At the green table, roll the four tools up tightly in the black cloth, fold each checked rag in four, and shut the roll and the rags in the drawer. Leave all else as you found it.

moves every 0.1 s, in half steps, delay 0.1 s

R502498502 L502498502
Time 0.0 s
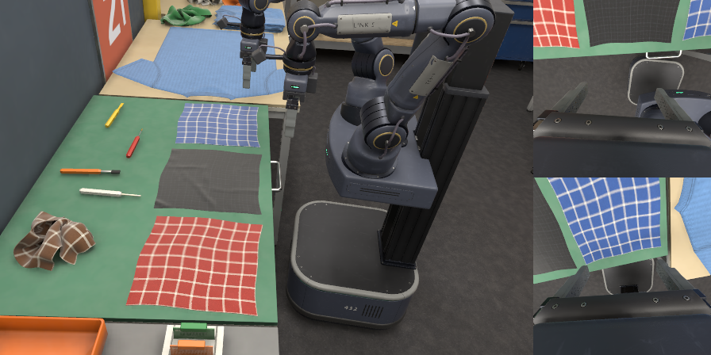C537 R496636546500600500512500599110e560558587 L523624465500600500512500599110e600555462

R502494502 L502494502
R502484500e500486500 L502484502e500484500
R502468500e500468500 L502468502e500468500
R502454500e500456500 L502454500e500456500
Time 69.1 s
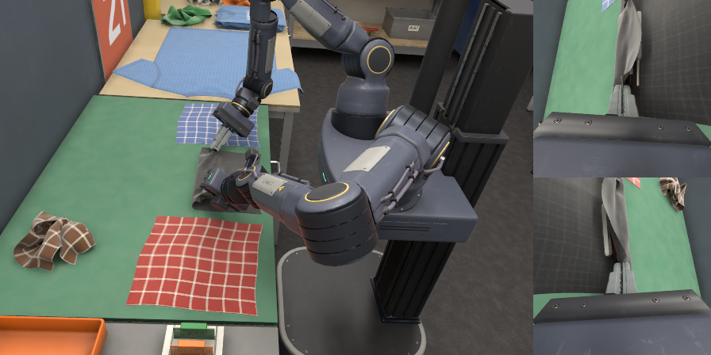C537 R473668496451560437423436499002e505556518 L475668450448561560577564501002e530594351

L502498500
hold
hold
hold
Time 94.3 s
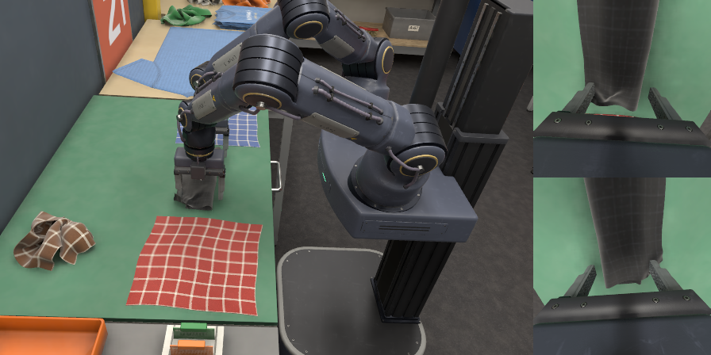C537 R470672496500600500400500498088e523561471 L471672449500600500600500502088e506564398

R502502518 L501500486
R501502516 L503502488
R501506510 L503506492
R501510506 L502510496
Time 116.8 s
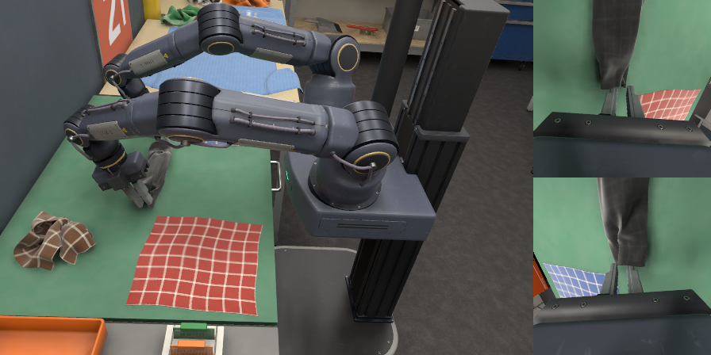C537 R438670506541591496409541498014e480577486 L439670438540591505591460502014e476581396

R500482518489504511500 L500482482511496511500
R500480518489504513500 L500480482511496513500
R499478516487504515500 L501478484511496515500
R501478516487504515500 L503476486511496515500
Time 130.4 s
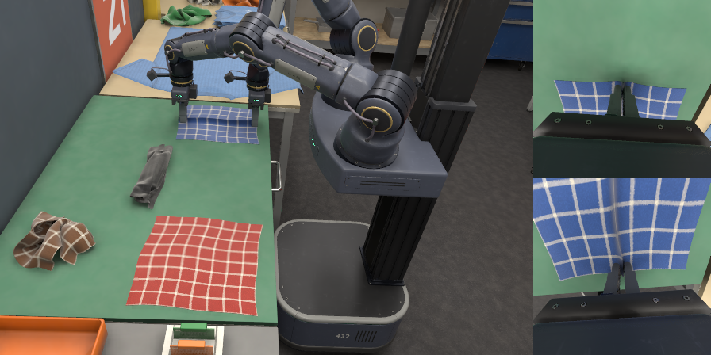C537 R502674545500600500498500600003e517539552 L445674543499600500498500600003e498585493

R502504500500500500500
hold
hold
R502502500
hold
R502504500
hold
hold
hold
R502502500
hold
hold
R502504500
hold
hold
hold
hold
R502502500
hold
R502504500
hold
hold
hold
hold
R502502500
hold
R502504500
hold
hold
hold
hold
hold
R502502500
hold
R502504500
hold
hold
hold
hold
hold
R502502500
hold
L504506500
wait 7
R502486500 L504488502500500498500
R504468502 L504470506
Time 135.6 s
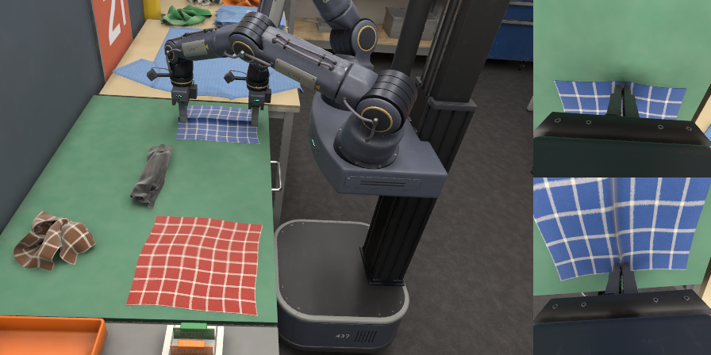C537 R502674545500600500498500600003e517539553 L445674543500600500498500600003e498585494

R504456504502500500500 L505454508502500500500
R506454505506500499500 L505452508504500500500
R504456506506500501500 L504456506506500499500
R504456506506500501500 L505456508506500499500
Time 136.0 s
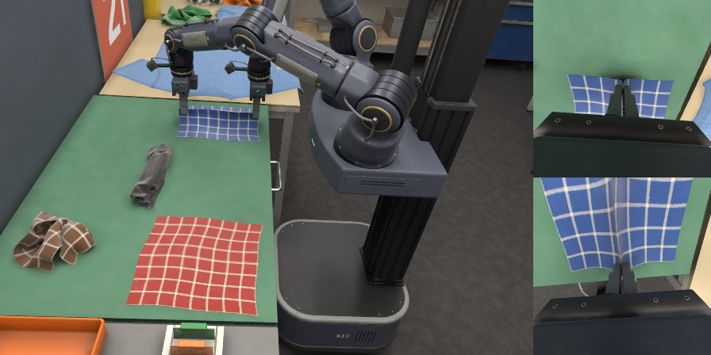C537 R503665546500600503498497600003e526532555 L446665545500600502498498600003e499580493

R505454510506500499500 L507454507506500499500
R505456510506500499500 L507456509506500499500
R505458514508500499500 L505456514508500499500
R507460517510500499500 L505458518508500501500
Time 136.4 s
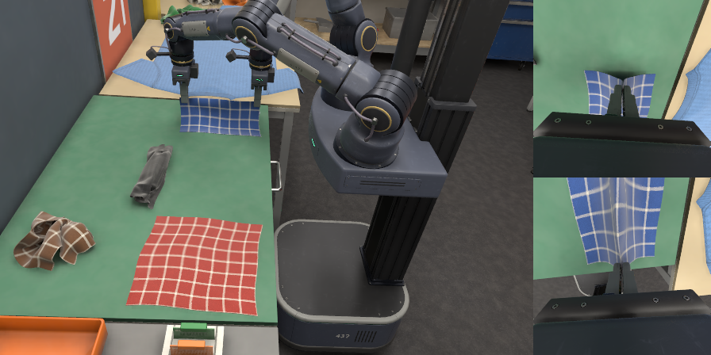C537 R503656548500600507498493600003e535527557 L447656547501600507498493600003e500575491

R506462522510500501500 L506460522510500501500
R506462524512500501500 L508460523510500501500
R508462525512500501500 L508462525512500499500
R508464525512500501500 L508464525510500499500
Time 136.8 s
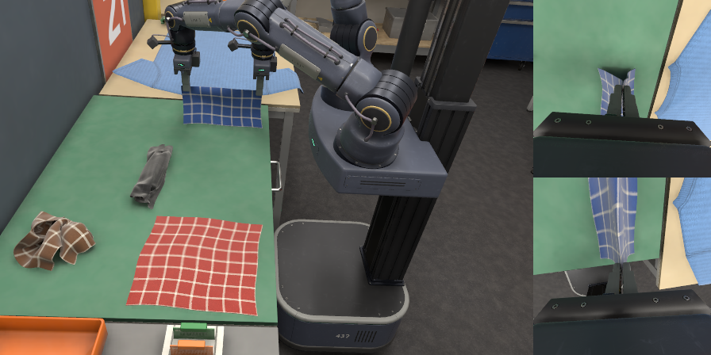C537 R504648553500599514498486599003e544523560 L448648552500599514498486599003e501571490

R505478516 L505478516506500501500
R502492506
L500498498502500500500
hold
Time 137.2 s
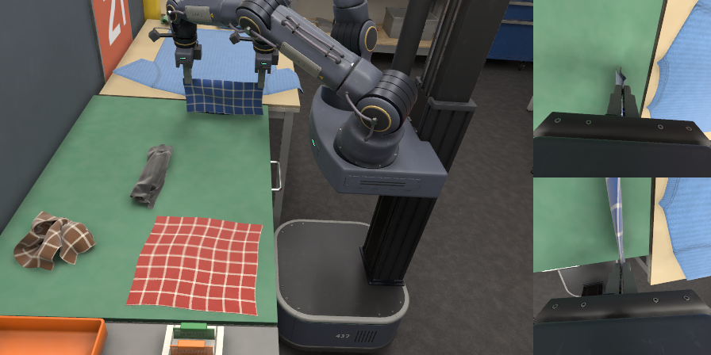C537 R505645556499598517498483598003e546522561 L448646555500599517498483599003e502570490

hold
hold
hold
R503508488504500500500 L503508490504500502500
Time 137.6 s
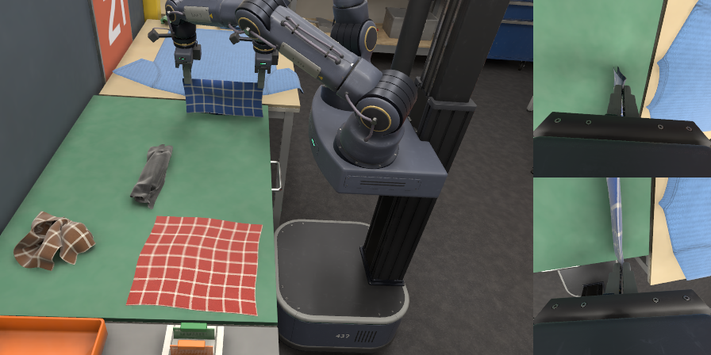C537 R505645556499598517498483598003e546522561 L448645555501599517498483598003e502570490

R502516480506500499500 L502518480506500501500
R502522474508500499500 L502522472508500501500
R502522474508500499500 L502520474510500501500
R504522474510500499500 L504520476510500501500
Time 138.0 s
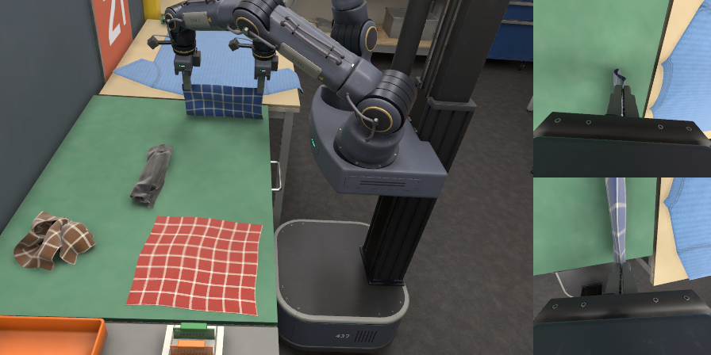C537 R505649551500597522498478597003e542524552 L448650550500597522498478597003e500568483

R502520474510500501500 L502520474510500501500
R502520476510500501500 L502520476510500501500
R504520476510500501500 L502520476510500501500
R504522476510500501500 L502520476510500499500
